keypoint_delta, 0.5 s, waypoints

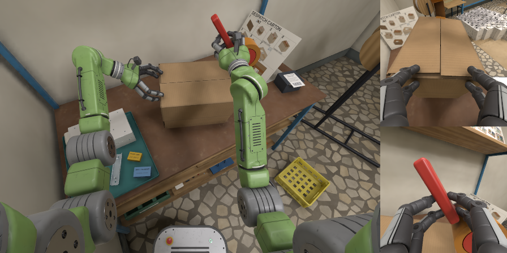R 123 330 593, -13 1 99, 98 -16 13, 17, tips 14 -19 147, 18 14 146, -18 31 148, -18 -4 142. L -130 495 549, 78 60 19, 9 19 -98, 93, tips 18 54 147, 18 -55 146, -18 -59 146, -18 54 147. Base. Head 0 55. Camera 782, 0 82 57, 100 0 0

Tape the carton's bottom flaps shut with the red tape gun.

R459499493511494501481499498t506528486i498471484m498451478r498512494 L498544448491532543535401516t500509500i500492500m500495502r500508500 B500500500
